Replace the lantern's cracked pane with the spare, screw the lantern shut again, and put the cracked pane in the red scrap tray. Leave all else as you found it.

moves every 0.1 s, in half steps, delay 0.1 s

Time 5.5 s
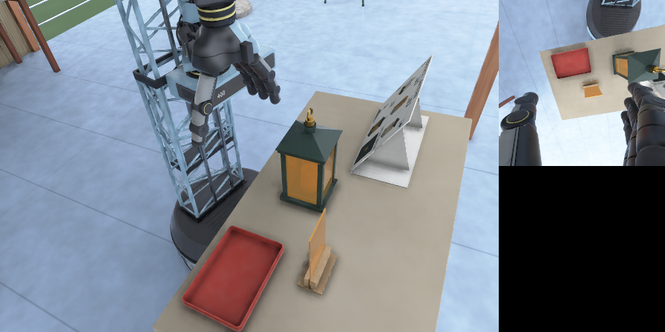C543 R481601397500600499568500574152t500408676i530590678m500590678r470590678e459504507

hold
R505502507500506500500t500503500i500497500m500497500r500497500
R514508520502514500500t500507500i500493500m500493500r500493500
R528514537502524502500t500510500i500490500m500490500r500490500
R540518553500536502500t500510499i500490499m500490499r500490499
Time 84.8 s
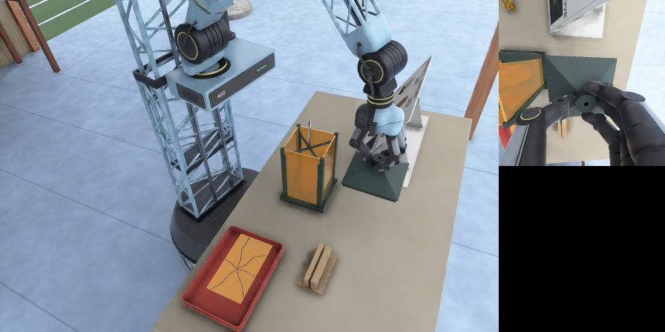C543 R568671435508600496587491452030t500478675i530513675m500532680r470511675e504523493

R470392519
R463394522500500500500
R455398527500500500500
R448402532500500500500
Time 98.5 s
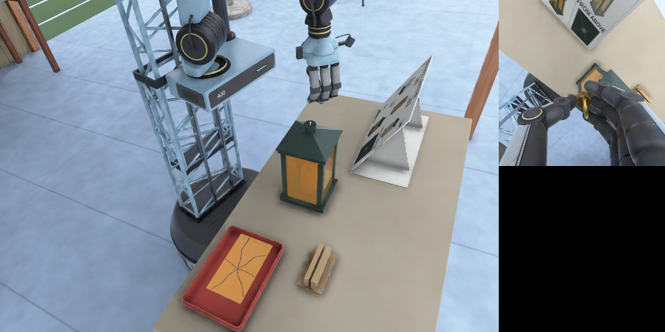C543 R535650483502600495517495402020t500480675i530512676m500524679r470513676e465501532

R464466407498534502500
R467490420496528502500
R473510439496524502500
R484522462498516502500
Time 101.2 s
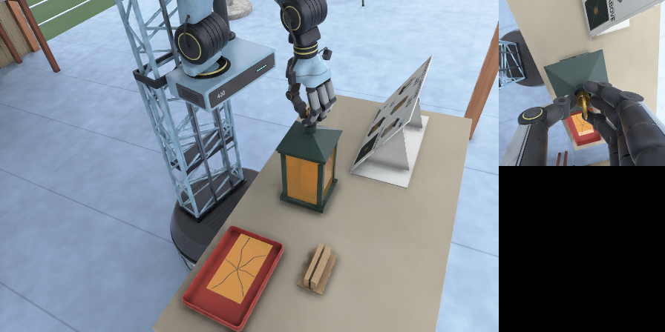C543 R526652461505600495573493432020t500480675i530511675m500524679r470511676e467502525

R498500496500430500500
R500502496502428500500
R500502498502428500500
R498504498500442498500
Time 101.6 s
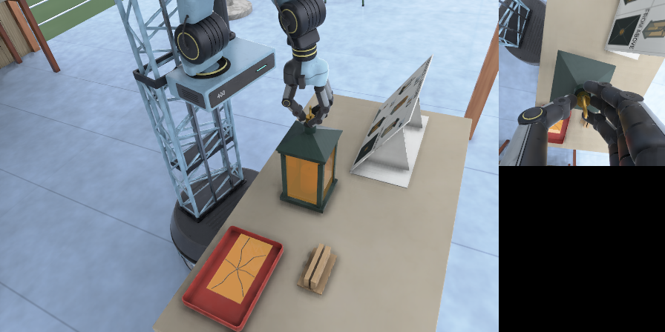C543 R526652461507600499597493478020t500480675i530511675m500524679r470511676e467502524

R500504500500460498500
R500504500500478500500
R500504498
R500502500
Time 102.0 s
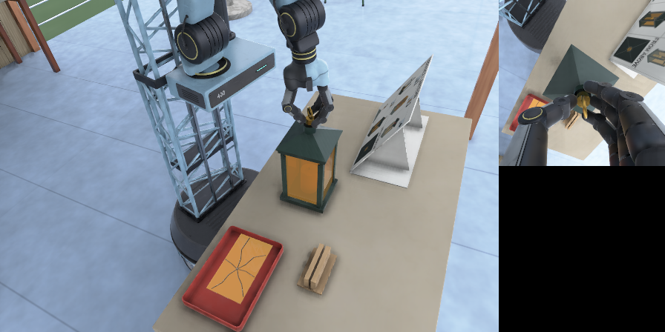C543 R526653460507600500600493505020t500480676i530511675m500523679r470511676e467502522

hold
hold
R500500502500530500500
R500500504500562500500
R500500504500574500500t500508497m500484494
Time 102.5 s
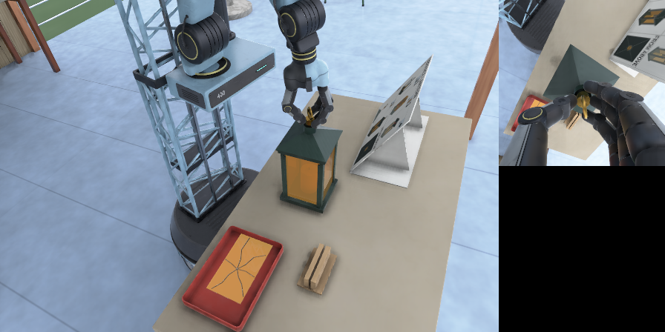C543 R526654460507600500600493496020t500480676i530511675m500524679r470511676e467502522

R502500504500572500500
R502500504500572500500
R502500504500572500500
R502500504500572502500
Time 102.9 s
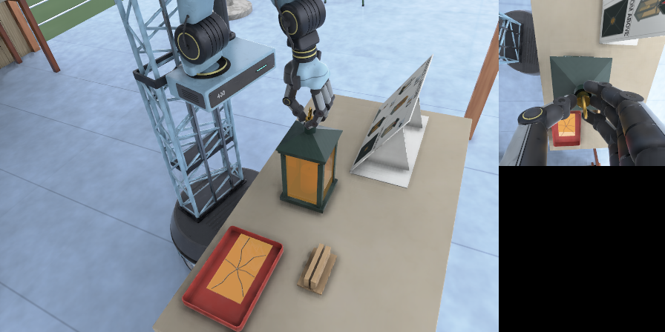C543 R526654461506600496583493445020t500480675i530511675m500523679r470511676e467502524

R502500502498572502500
R502500502498570500500
R502498502500572500500
R502500502500574500500
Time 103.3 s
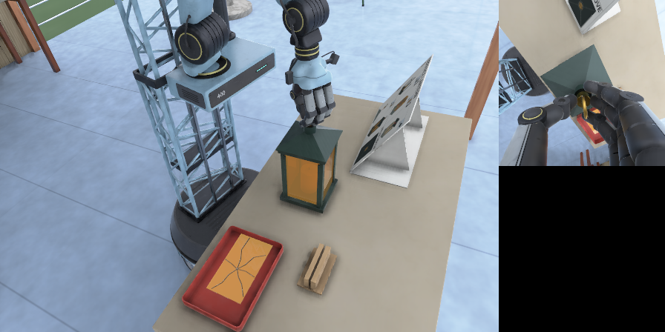C543 R526654461503600493543493410020t500480675i530511675m500524679r470511676e469502525

R502500502500572500500
R502498502500548500500e513502508
hold
R500500502
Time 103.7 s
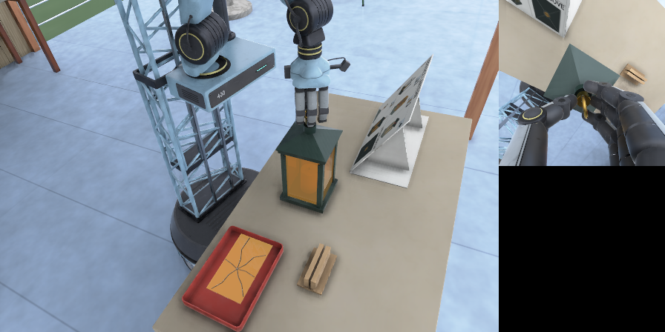C543 R526654461500600493497493400020t500480675i530511675m500524679r470511676e471502526

R498500502500500500500
hold
Rt500507498m500485495
Rt500503499m500494498
R500500502500498502500t500499500m500501500
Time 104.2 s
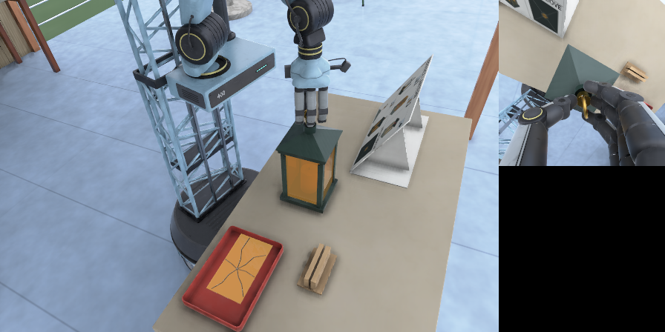C543 R526654462500600493495493400021t500480675i530511675m500524679r470511676e471502526

Ri500501500r500501500
R500500500500498500500t500499500i500502500r500502500
Rt500498500m500500499
R500500500500498500500t500497500i500503500m500501500r500503500
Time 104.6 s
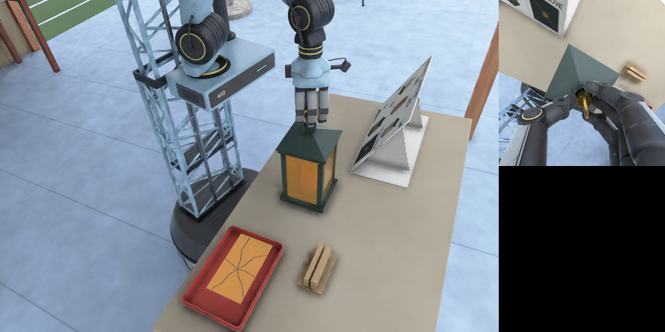C543 R526654462500600493497493400024t500479675i530512675m500526679r470512676e472503526

R500498498502500500500t500493500i500508501m500505500r500508501
R501494494506502499500t500491500i500514502m500509499r500514502
R499488492514502500500t500491500i500514502m500507499r500514502
R499484490520500498500i500510501m500503499r500510501
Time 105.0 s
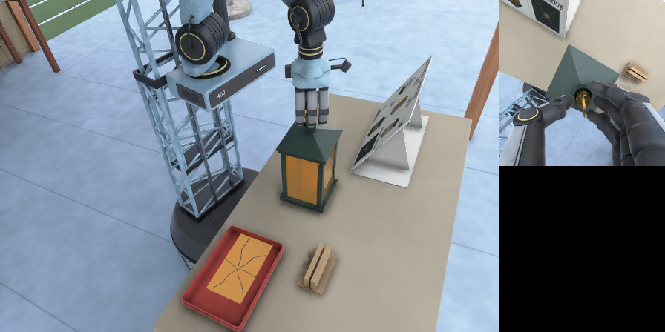C543 R526653461500600496496496400037t500472676i530522677m500532678r470523677e472503526

R500482486522500498500m500499500
R502482480520500498500m500497500
R515488477516492500500i500502500m500497500r500501500
R530494479510484501500
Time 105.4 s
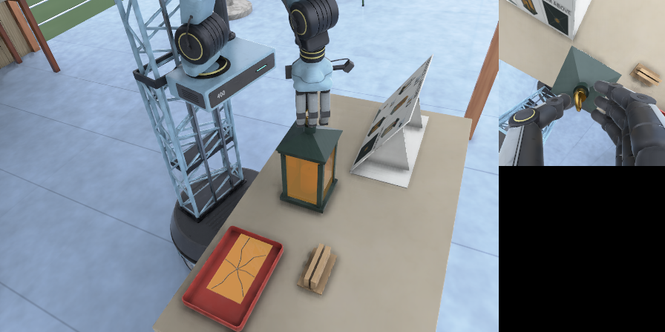C543 R527649458500599511497511401041t500468676i530529677m500532678r470530678e475504521

R533500474504478500500
R526502469502476500500
R510500463500476500500
R498500462500478498500t500502500
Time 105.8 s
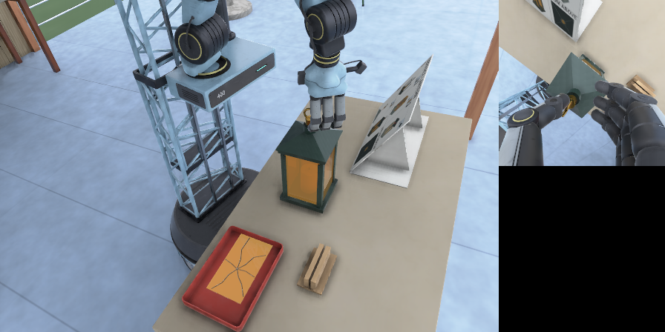C543 R533649453498599514513515402042t500465676i530531678m500531678r470530678e482507516

R483500470500478498500
R474500481500476500500t500503500
R468500498498476500500
R468500515498476500500
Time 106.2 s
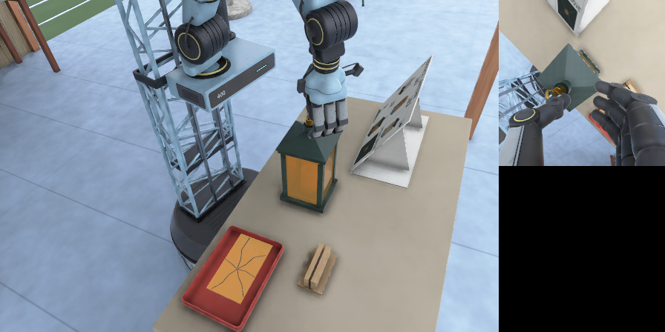C543 R530649447496599514530515406040t500468676i530531678m500531678r470530678e483508512

R475500527500478500500
R486500537500478500500
R502500540500476500500t500497500
R515500542500476500500
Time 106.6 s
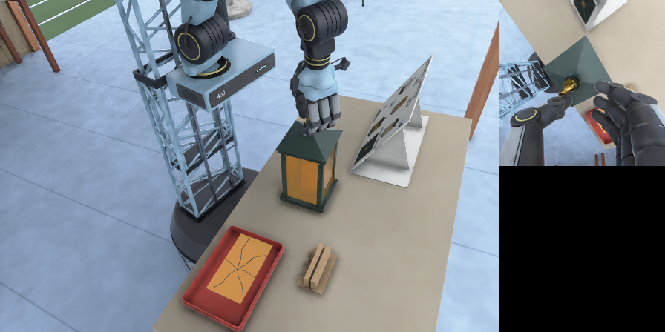C543 R525649453494599512545514412037t500470675i530531678m500531678r470530678e479506516

R530500536500476500500t500496500
R540500525500478500500t500496501
R543500511500478500500t500497501
R545500497500478500500
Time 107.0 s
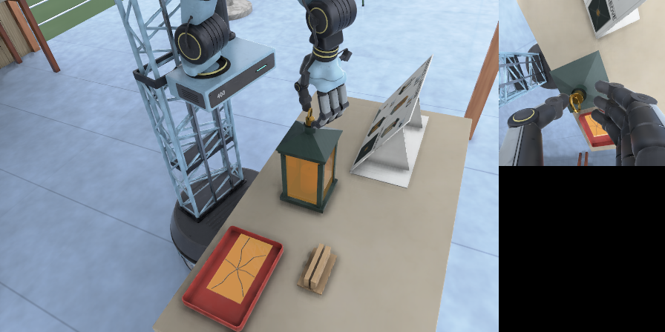C543 R531649459492599511560514421042t500465676i530531678m500531678r470530678e479505518

R536502482500478500500t500501500
R525500471500478500500
R510500467500476500500t500503499
R498500468500476500500t500504499
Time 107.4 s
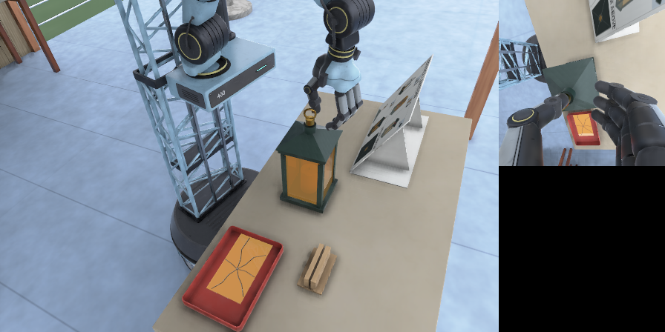C543 R538649455489599509573514433044t500464677i530531678m500531678r470530678e484507515

R483500474500478500500t500505499
R470500483500478500500
R464500498500476498500
R464500514500476498500
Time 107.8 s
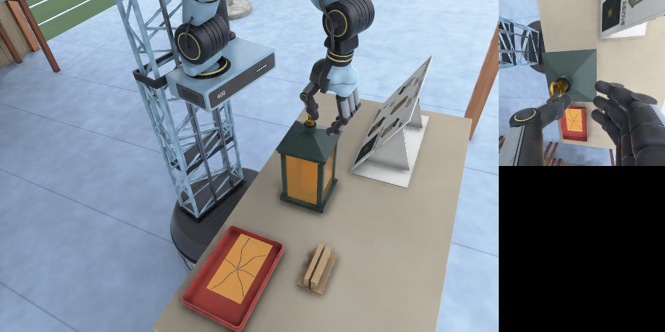C543 R534649451488599508583514446038t500470675i530531678m500531678r470530678e484508513

R471500529500476500500
R481502540500476502500t500497501
R497500546500476500500t500496501
R509500547500478500500t500495501
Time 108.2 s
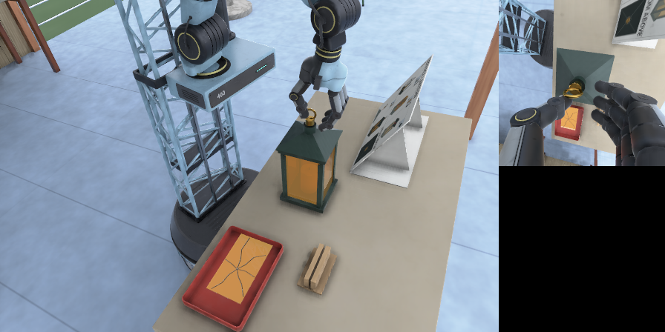C543 R529649457487599505592514462037t500470675i530531678m500531678r470530678e479506517

R522500539500478500500
R535500530500478500500
R541500515500478500500
R540500500500478500500
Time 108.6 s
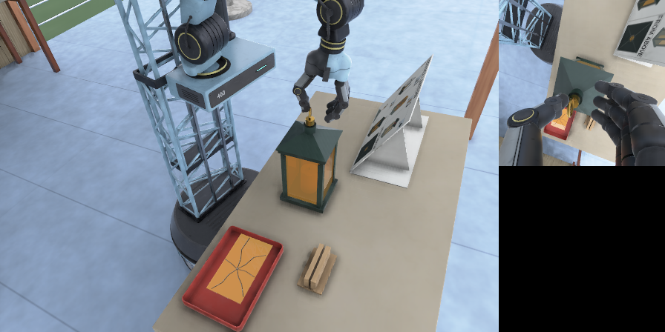C543 R534649464487599503597514478044t500464676i530531678m500531678r470530678e477505520

R532500485502476500500t500503499
R523500474502478500500
R510502479500486500500t500504499
hold
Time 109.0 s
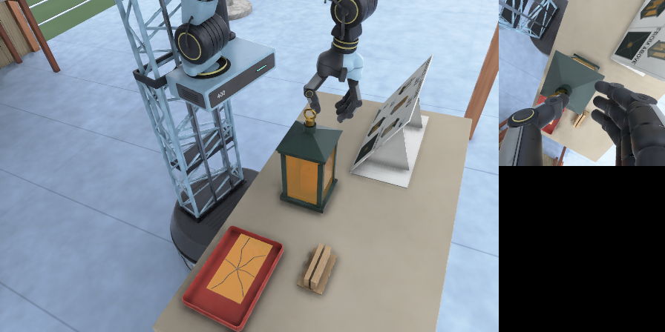C543 R541649461486599501599514494042t500466676i530531678m500531678r470530678e482506518

Rt500502500
R498500500500498500500
hold
R498500498
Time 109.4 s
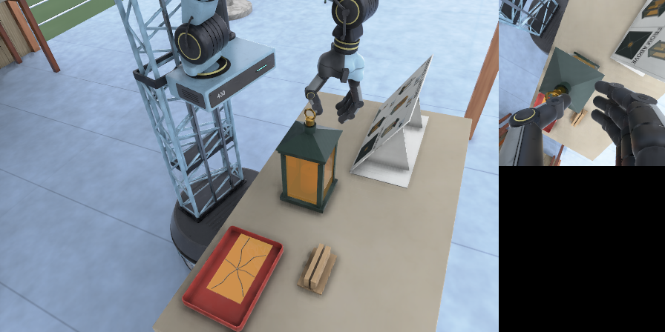C543 R540649461486599501599514496039t500469675i530531678m500531678r470530678e482507517

R495500489500492498500
R492500477500484498500t500499500
R481500476500478500500t500498501
R470500485500476500500
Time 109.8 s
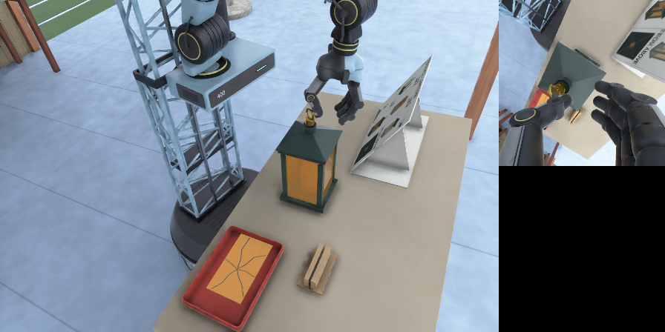C543 R539649458486599500599514503038t500470675i530531678m500531678r470530678e482507516

R462500500500476500500t500497501
R460500514500476500500t500496501
R465500528500476500500
R474500537500478500500t500496501
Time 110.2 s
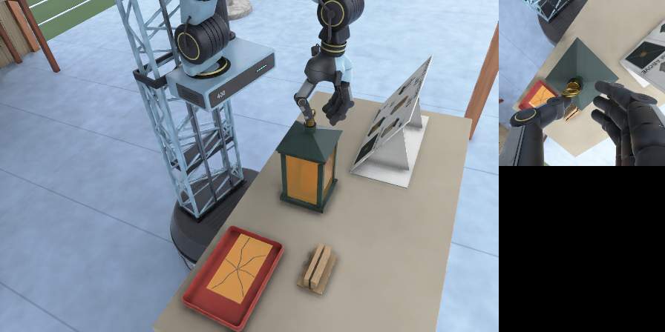C543 R532649458486599497597514521039t500469676i530531678m500531678r470530678e477505518

R487500545500478500500
R505500545500478500500t500498500
R520500540500478500500
R529500529500478500500
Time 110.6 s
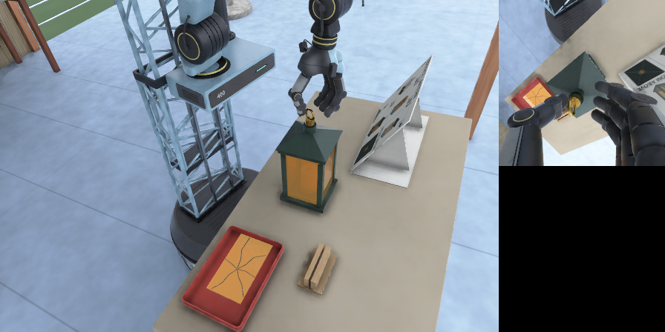C543 R530649467487599495592514537044t500464677i530531678m500531678r470530678e472503523

R532500516500476500500t500503499
R536500502500476500500t500504499
R530500487500478500500t500505499
R521500474502478500500t500505499
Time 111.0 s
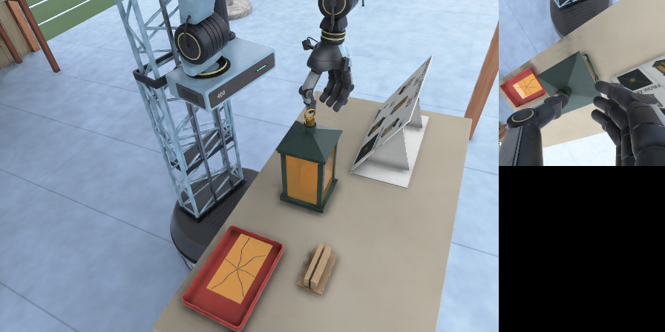C543 R537649470488599492584514553043t500465676i530531678m500531678r470530678e474503523

R504500466502476500500
R490500465500476500500
R475500473500476498500
R464500482500476498500t500498501
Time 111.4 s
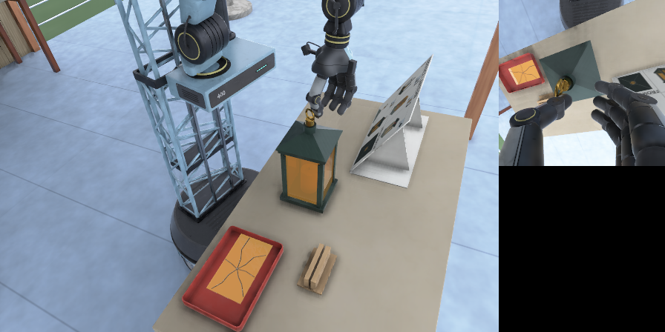C543 R537649463489599491573514566037t500470675i530531678m500531678r470530678e475504521

R458500497500478500500
R456502511500478500500t500497501
R465506506504486496500t500496501
R475510493511494491500
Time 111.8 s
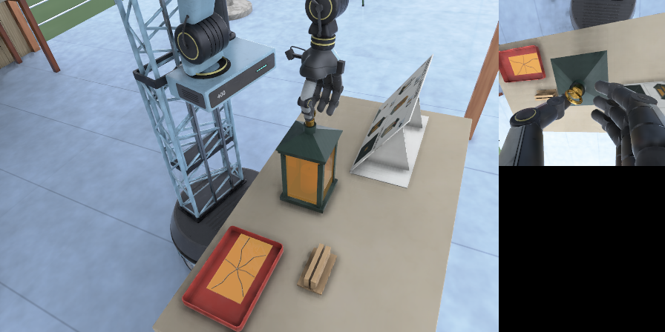C543 R529650463492599490561513578039t500469676i530531678m500531678r470530678e470503523

R485518486513500489500
R491522489513500489500
R495516493511500491500t500500499
R498508496t500500499
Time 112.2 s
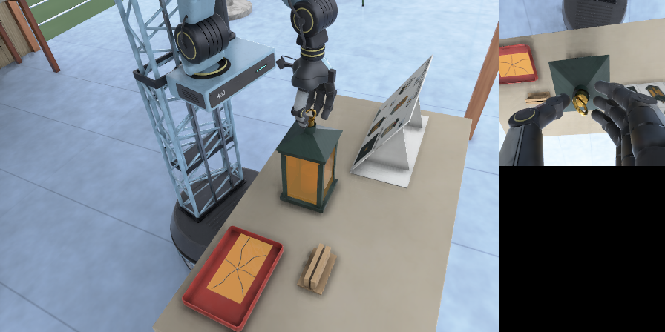C543 R526654461499600499561501579041t500467676i530531678m500531678r470530678e469503520

Rt500501500
hold
R500500500
hold
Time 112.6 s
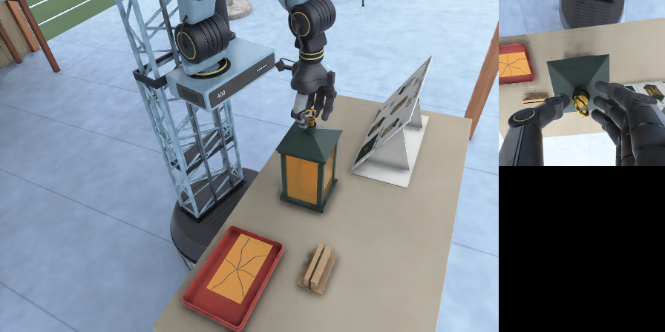C543 R527654461500600501561500579040t500467676i530531678m500531678r470530678e469503519

Rt500501500
Rt500504500i500497500m500496500r500496500
Rt500508500i500493500m500493500r500493500
Rt500510500i500490500m500490500r500490500
Rt500510500i500489500m500489500r500490500
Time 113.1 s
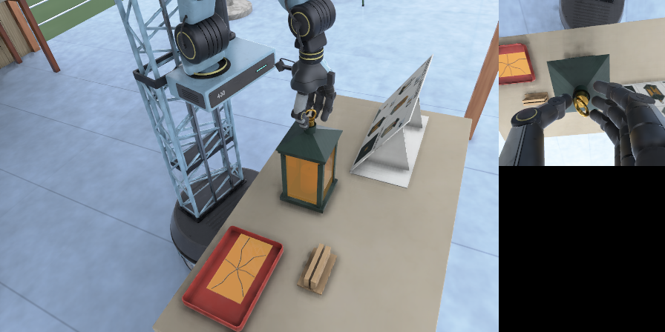C543 R527654461500600500561500579031t500472676i530527678m500526678r470525678e469503519

Rt500505500i500496500m500496500r500496500
Rt500499499i500496500m500501500r500496500
Rt500504498i500501500m500498499r500499500
Rt500511496i500497499m500494498r500497499
Rt500517494i500494498m500491497r500494498
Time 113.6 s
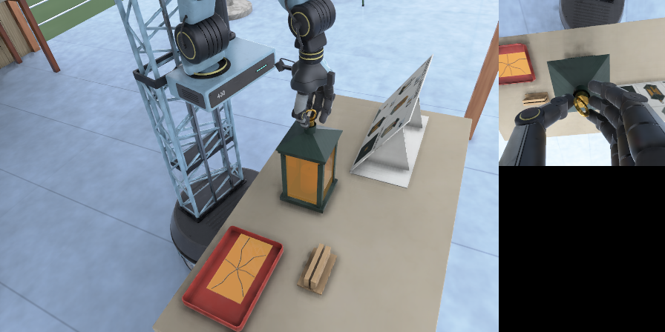C543 R526654461500600500561500579023t500476676i530519678m500522678r470518678e469503519

R500500502500502500500t500519493i500493497m500490497r500493497
R502500502500528500500i500495498m500489497
R502500502500562500500t500516494
R502500504500580502500m500488496r500499500
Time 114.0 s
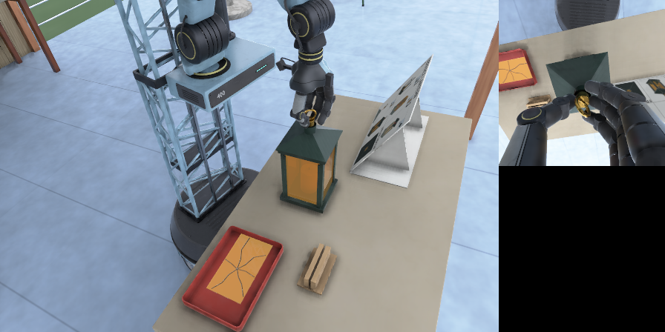C543 R526654460500600501572499570020t500479675i530513675m500522678r470511675e469503519

R502500504498586502500
R504500502498588502500
R504500502500588500500
R504500502500586500500
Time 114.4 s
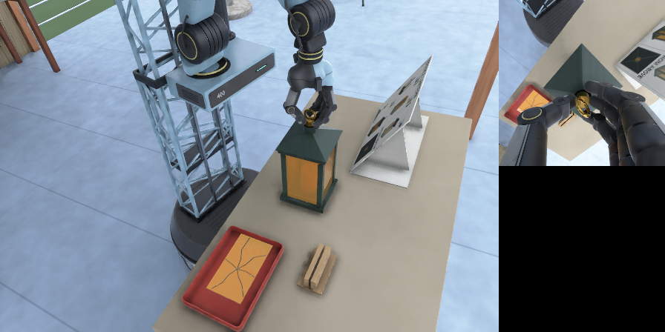C543 R526654461500600500599500514020t500479675i530512675m500522678r470511675e470503520

R502500500500588500500
R504500500500588500500
R504500500500588502500
R502500500500588502500
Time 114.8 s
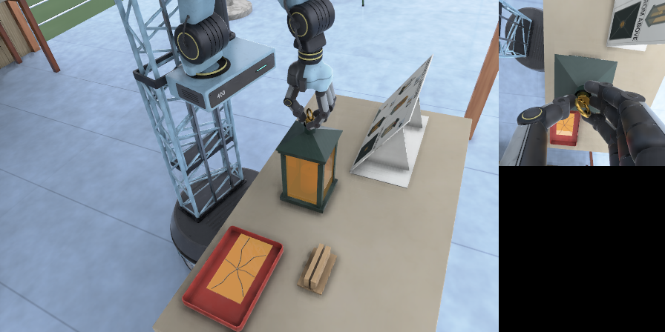C543 R526654461500600501587500451020t500479675i530512675m500523678r470511675e471503521

R502500498498588502500
R502500498498588500500
R502500498500588500500
R502500498500588500500
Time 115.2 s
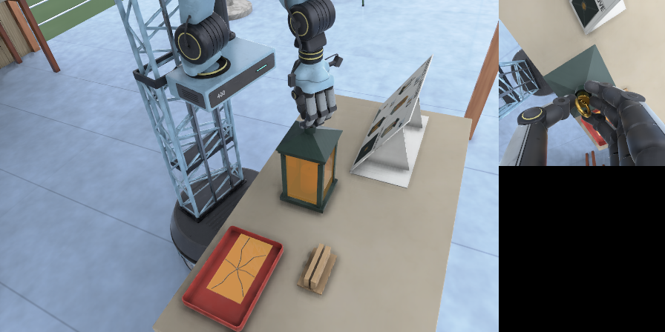C543 R526654461500600500540500408020t500480675i530512675m500523678r470511675e472503522

R500500498500588502500e513500509
R500498498500588500500
R500500498500588500500
R500500498500588500500
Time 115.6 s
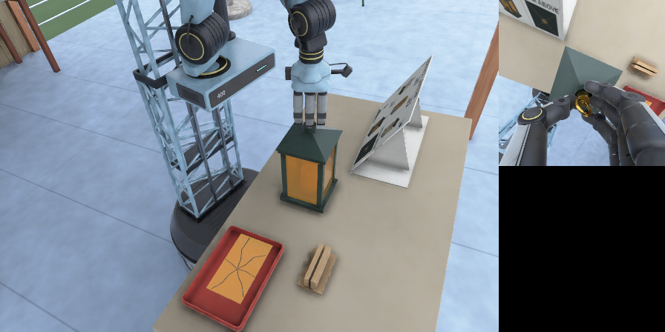C543 R527654461500600500477500403020t500480675i530512675m500524678r470511675e474503524

R500500496500588502500i500499500m500485495
R500500496498582502500
R503500494498552500500
hold
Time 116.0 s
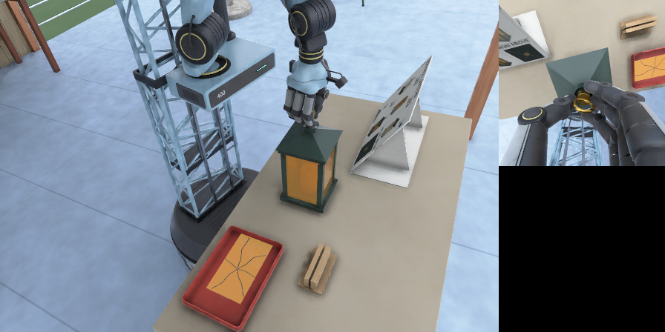C543 R526654462499600500426500432019t500480675i530512675m500523678r470511675e475503525

R503498492500506500500
R503498492
hold
Rt500510496m500489497
Rt500504499m500496499
Rt500499500m500501500
Ri500501500r500501500
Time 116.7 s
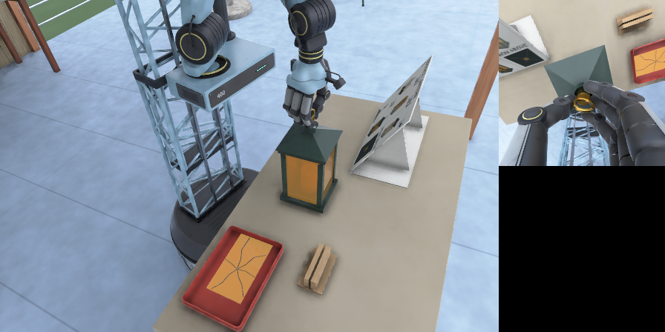C543 R526654462499600500424500435020t500480675i530512675m500523678r470511675e476503525

Rt500500499i500502500m500501500r500502500
Rt500501499m500501500
Rt500499499i500504500m500503500r500504500
Rt500495499i500510501m500506499r500511501
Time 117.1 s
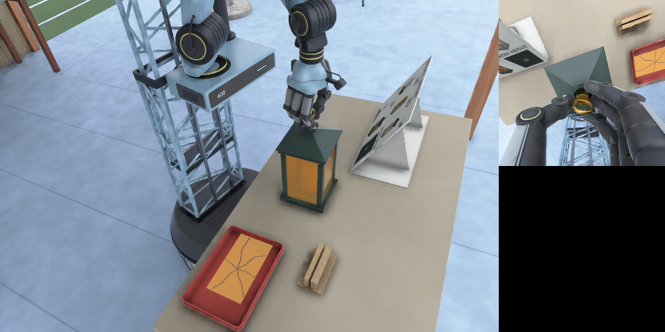C543 R527654461500600500424500435025t500477676i530513675m500525678r470512675e476504525

Rt500490499i500514502m500508499r500515502
Rt500489500i500513503m500506500r500513503
Rt500494501m500502501r500509502
Rt500498501i500505501m500499500
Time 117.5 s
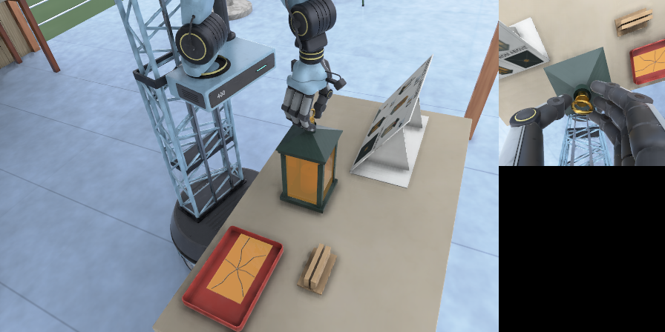C543 R527654461500600500423500436040t500469675i530526677m500532678r470526677e476504525

Rt500501500m500498500
Rt500501500
Rr500501500
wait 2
R500482500t500497500i500504500m500504500r500504500
